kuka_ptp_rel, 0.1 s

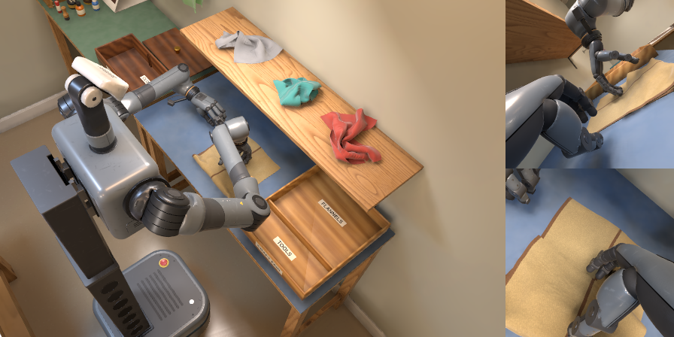R joints 50 23 -70 90 49 -79 74, 491 57 883, -50 7 -87, 87 3 -50, 80, tips 16 -2 124, 28 95 125, 6 95 125, -17 95 121. L joints 19 29 3 64 104 -85 -92, 552 239 885, 14 -61 -78, -18 76 -63, 26, tips 17 -26 123, 25 -68 125, 6 -68 124, -14 -68 121. Torso joints 762. Base. Camera -111 -728 2259, 39 42 -82, 78 -62 5

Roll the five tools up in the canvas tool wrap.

R: PTP_REL {A1 0.11, A2 0.66, A3 -0.72, A4 1.17, A5 0.13, A6 0.15, A7 0.94}
R: GRIP(79.6)
L: GRIP(26.2)
